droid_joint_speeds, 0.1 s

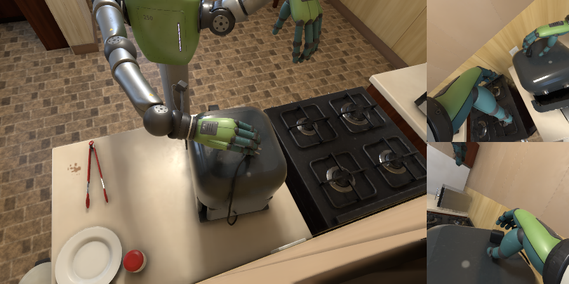R joints 97 -22 -79 14 -27 55 124, 619 314 350, -14 67 -73, 22 74 64, 63, tips 15 7 124, 21 85 126, 4 86 126, -12 86 122, -28 88 110. L joints 9 126 29 102 108 -89 48, 403 402 492, 0 0 -100, -90 -43 0, 96, tips 15 12 123, 21 -106 124, 4 -106 125, -13 -107 122, -28 -104 102. Camera 954 230 876, -52 1 -86, -8 100 6

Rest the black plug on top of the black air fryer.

[0.00, -0.02, 0.00, -0.02, 0.00, 0.01, 0.00, 0.35, 0.000, 0.000, 0.000, 0.000, 0.000, 0.000, 0.000, 0.000, 0.000, 0.000, 0.000, 0.000, 0.000, 0.000, 0.000, 0.01, -0.01, 0.00, 0.00, 0.00, 0.00, -0.01, 0.00, 0.000, 0.000, 0.000, 0.000, 0.000, 0.000, 0.000, 0.000, 0.000, 0.000, 0.000, 0.000, 0.000, 0.000, 0.000]
